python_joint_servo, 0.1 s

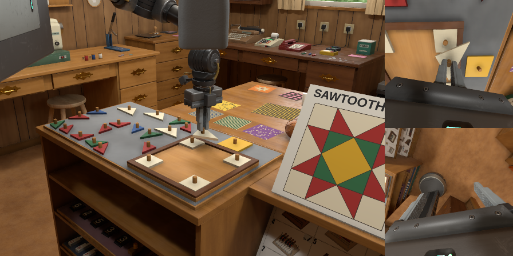R joints -17 138 23 112 -67 40 138, 425 -434 1302, 0 0 -100, 0 -100 0, 110. L joints 70 53 -94 92 -70 -12 68, 478 412 896, 0 0 -100, 86 52 0, 10. Torso joints 864. Base. Camera 417 -657 1318, 3 93 -37, 100 -3 0
right.servo_j([-0.303, 2.409, 0.396, 1.953, -1.178, 0.704, 2.403])
right.gripper.move(0.110)
left.servo_j([1.225, 0.932, -1.638, 1.605, -1.229, -0.212, 1.186])
left.gripper.move(0.010)
torso.move(0.864)
base.move(0.000, 0.000, 0.000)

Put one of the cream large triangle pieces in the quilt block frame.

left.servo_j([1.216, 0.869, -1.609, 1.556, -1.253, -0.219, 1.383])
left.gripper.move(0.000)
